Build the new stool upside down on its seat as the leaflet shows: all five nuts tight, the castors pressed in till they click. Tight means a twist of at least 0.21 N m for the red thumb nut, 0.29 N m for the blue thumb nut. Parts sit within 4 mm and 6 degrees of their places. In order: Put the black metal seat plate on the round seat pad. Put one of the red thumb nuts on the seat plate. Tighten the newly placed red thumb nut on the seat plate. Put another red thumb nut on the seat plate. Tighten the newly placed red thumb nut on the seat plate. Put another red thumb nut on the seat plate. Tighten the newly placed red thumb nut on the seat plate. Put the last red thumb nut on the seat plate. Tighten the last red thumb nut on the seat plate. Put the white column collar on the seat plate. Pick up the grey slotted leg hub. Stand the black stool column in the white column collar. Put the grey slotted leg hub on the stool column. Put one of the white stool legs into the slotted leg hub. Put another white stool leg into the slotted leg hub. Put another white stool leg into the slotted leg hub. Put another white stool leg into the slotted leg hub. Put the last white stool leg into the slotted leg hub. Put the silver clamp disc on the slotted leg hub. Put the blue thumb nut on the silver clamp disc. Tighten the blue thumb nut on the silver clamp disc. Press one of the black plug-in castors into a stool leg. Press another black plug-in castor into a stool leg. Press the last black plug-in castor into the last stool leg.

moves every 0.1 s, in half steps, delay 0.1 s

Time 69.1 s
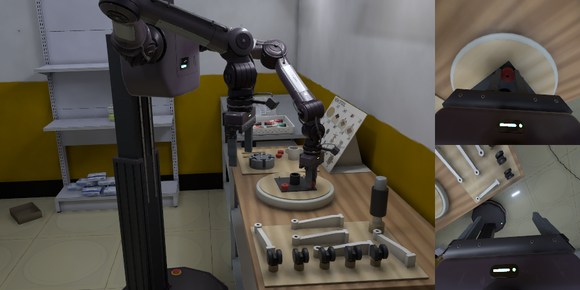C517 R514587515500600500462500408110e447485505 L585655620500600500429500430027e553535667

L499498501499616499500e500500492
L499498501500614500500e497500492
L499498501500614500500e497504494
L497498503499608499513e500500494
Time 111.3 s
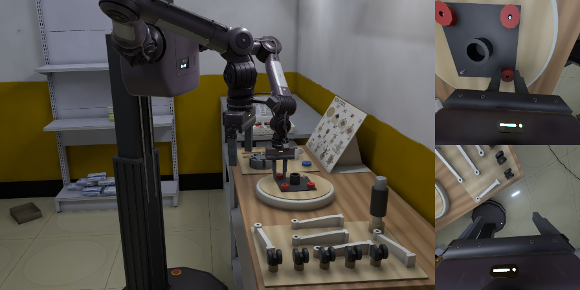C517 R514587515500600500462500408110e447485505 L558655644500600500400500508027e551533697

L499502501500610500500
L499502501500602500513
L499502501500562500500
L499502501500522500500
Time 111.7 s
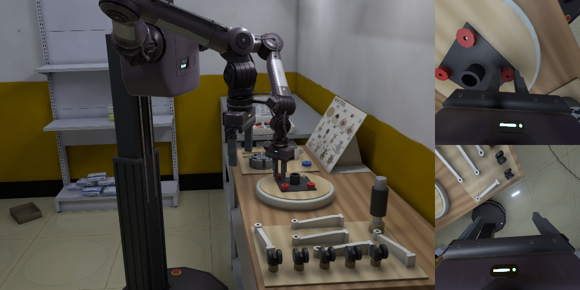C517 R514587515500600500462500408110e447485505 L558655644500600500434500575027e552530694

hold
hold
hold
hold
hold
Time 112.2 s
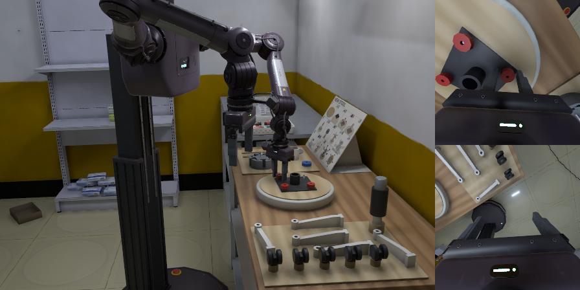C517 R514587515500600500462500408110e447485505 L558655644500600500437500578040e553529693

hold
L499498501500452500500
L499498501500406500500
L499498501500392500500
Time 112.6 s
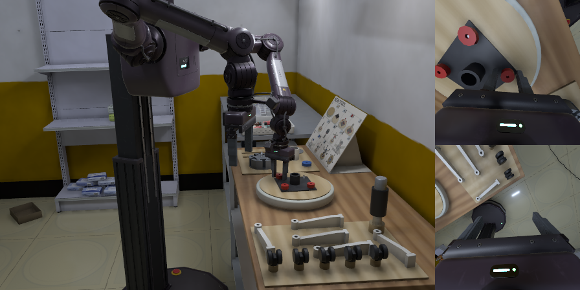C517 R514587515500600500462500408110e447485505 L558655643500600500420500559040e552530694

L499498501500390500500
L499500501500390500500
L499500501500390500500
L499498501500390500500
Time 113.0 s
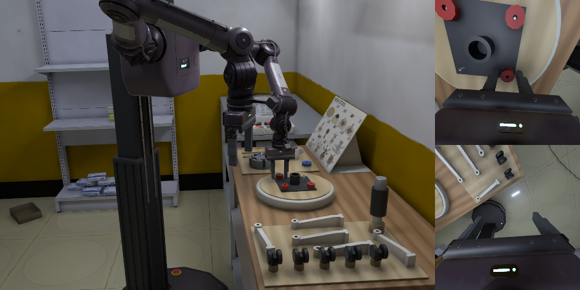C517 R514587515500600500462500408110e447485505 L558655643500600500402500480040e549536699

L499498501500390500500
L499500501500390500500
L499500501500390500500
L499500501500390500500
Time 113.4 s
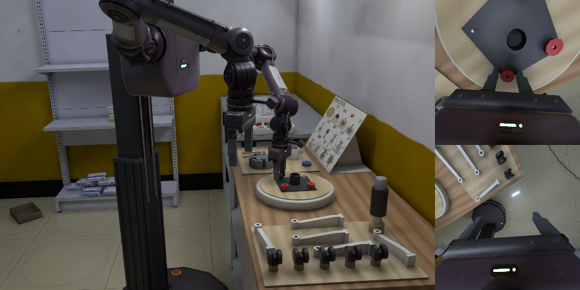C517 R514587515500600500462500408110e447485505 L558655644499600500450500413040e546541703

L500500500500390500500e492516503
L499498501500390500500
L500498500501390499500
L499500501501390499500
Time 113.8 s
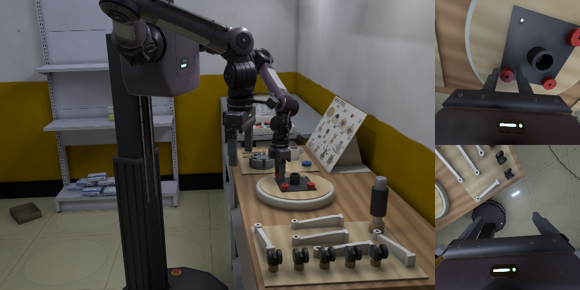C517 R514587515500600500462500408110e447485505 L558655644500600500532500405040e543545705

L497500500500390500500
L497498503500390500500
L499498501500390500500e490516501
L497500500500390500500
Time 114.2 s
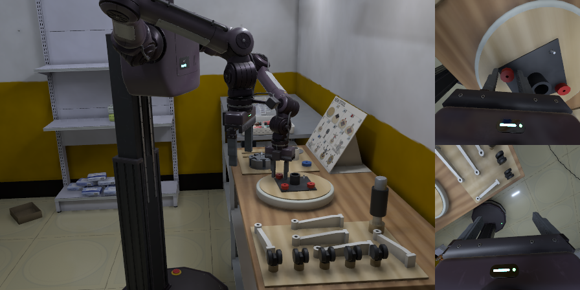C517 R514587515500600500462500408110e447485505 L558655644500600500592500461040e540550707

L499500501500390500500
L499500501500390500500
L499498501500390500500
L497498500500390500500e490516499
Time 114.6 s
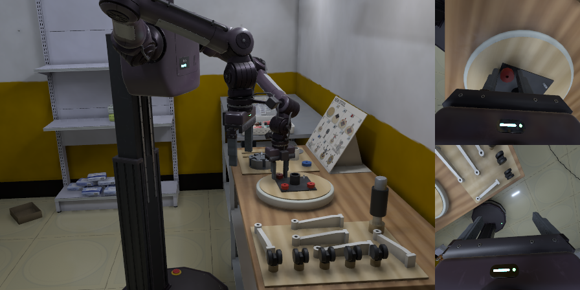C517 R514587515500600500462500408110e447485505 L558655644500600500590500543040e537554708

L499500501500390500500
L500500500500390500500
L499498501500398500460
L499498501500436500500
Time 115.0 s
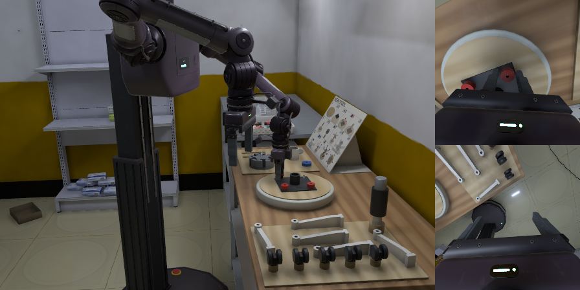C517 R514587515500600500462500408110e447485505 L558655644500600500528500596040e534558709

hold
hold
hold
hold
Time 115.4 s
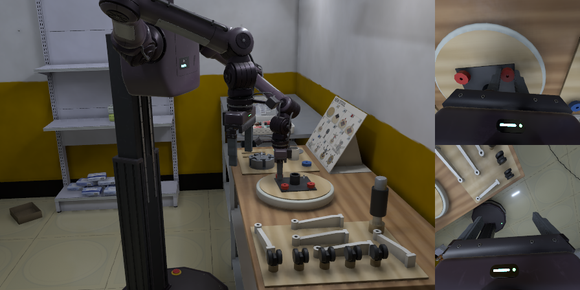C517 R514587515500600500462500408110e447485505 L558655644500600500510500599027e532560709

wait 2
L499498501500546500500
L499498501499594499500e518480496
L499498501499610499500
L499498501500610500500
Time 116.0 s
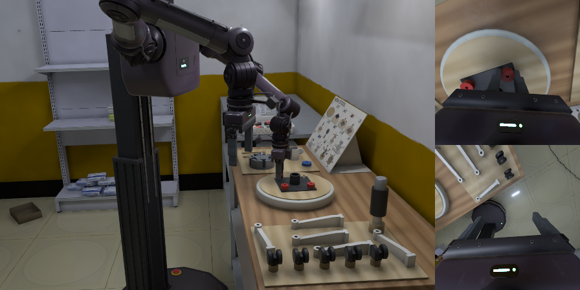C517 R514587515500600500462500408110e447485505 L558655643500600500544500590027e534558709

L499498501500610500500
L499498501500610500500
L499498501500610500500
L499498501500610500500e518478490
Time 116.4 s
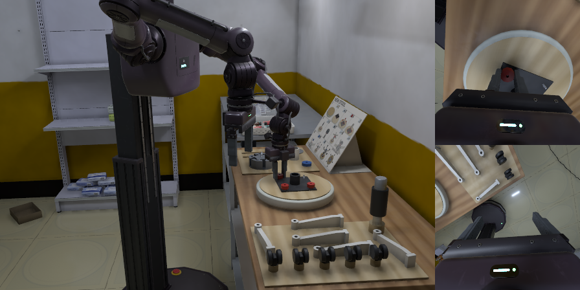C517 R514587515500600500462500408110e447485505 L558655643500600500596500527027e537554708

L499498501500610500500
L499498501500610500500
L499498501500610500500
L499498501500610500500
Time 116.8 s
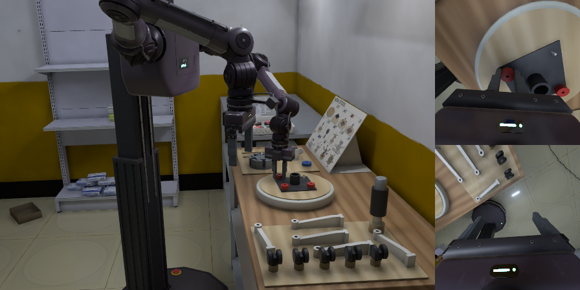C517 R514587515500600500462500408110e447485505 L558655643500600500584500446027e540550707

L499498501500610500500
L500498500500610500500e518478484
L500498500500610500500
L500500500500610500500
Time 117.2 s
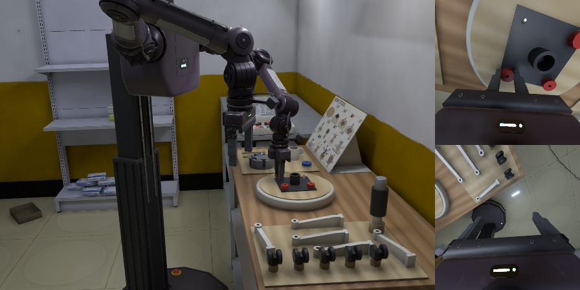C517 R514587515500600500462500408110e447485505 L558655644500600500515500401027e544545705

L500500500500610500500
L500500500500610500500
L500500500500610500500e515478482
L500500500500610500500
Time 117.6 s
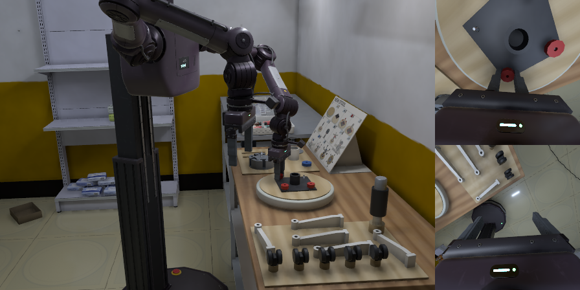C517 R514587515500600500462500408110e447485505 L558655644500600500436500423027e546541702

L500500500500612500500
L500500500500610500500
L500500500500610500500e515472476
L499500499500610500500
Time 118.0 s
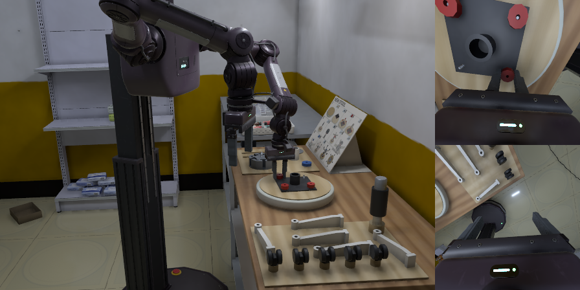C517 R514587515500600500462500408110e447485505 L558655644500600501400500497027e549536699

L499500499500610500500
L499500499500602500513
L497500500500564500500
hold
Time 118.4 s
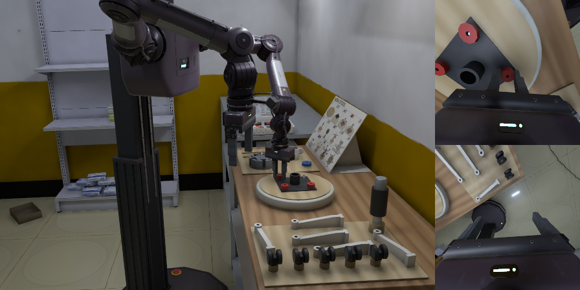C517 R514587515500600500462500408110e447485505 L558655644500600501430500571027e552531694

hold
L497500500500500500500
hold
hold
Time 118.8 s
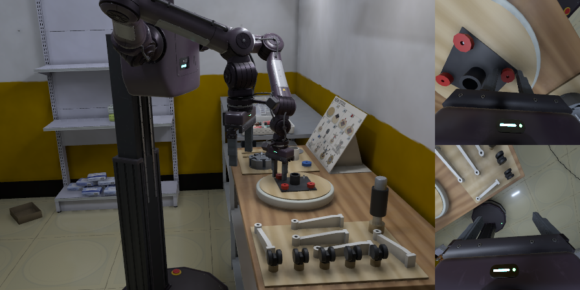C517 R514587515500600500462500408110e447485505 L558655643500600500437500578040e552530693

hold
L499498501500452500500
L499498501499406501500
L499498504499392501500
L500498503500390500500
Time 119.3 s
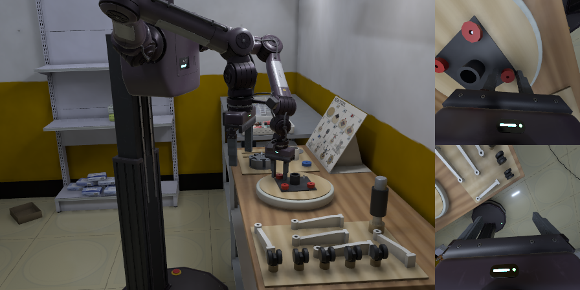C517 R514587515500600500462500408110e447485505 L558655643500600500414500551040e551532696

L499498501500390500500
L499500501500390500500
L499500501500390500500e492518509
L499498501501390499500
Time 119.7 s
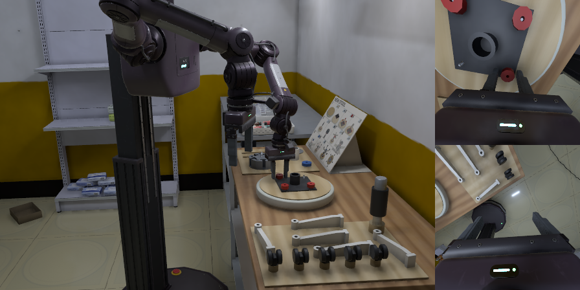C517 R514587515500600500462500408110e447485505 L558655644499600500405499469040e548538701

L499498501501390499500
L499500501500390500500
L499500501500390500500
L499500501500390500500
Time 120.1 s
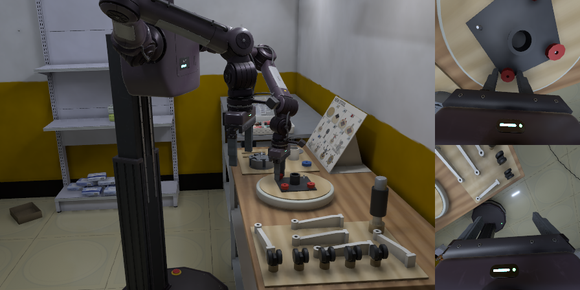C517 R514587515500600500462500408110e447485505 L558655644500600500460500409040e546542703

L499498501500390500500
L499498501500390500500
L497500500500390500500e492516503
L497500500500390500500
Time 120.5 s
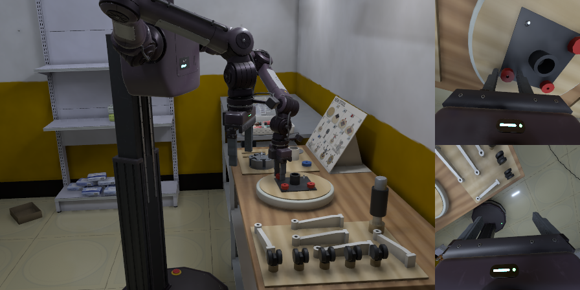C517 R514587515500600500462500408110e447485505 L558655644500600500542500409040e542547706

L500498500500390500500
L499498501500390500500
L499500501501390499500
L499500501500390500500
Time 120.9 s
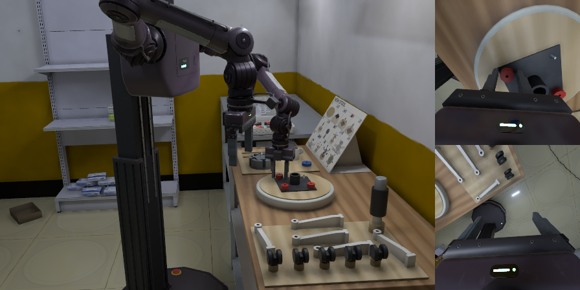C517 R514587515500600500462500408110e447485505 L558655644500600500596500471040e539551708

L497498500500390500500e490516499
L499498501500390500500
L500500500500390500500
L497500503500390500500
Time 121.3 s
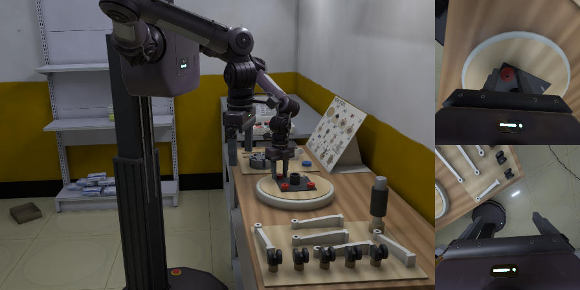C517 R514587515500600500462500408110e447485505 L558655643500600500585500552040e536555708

L499498501500390500500
L499498501500398500460e490514496
L497500500500436500500
hold
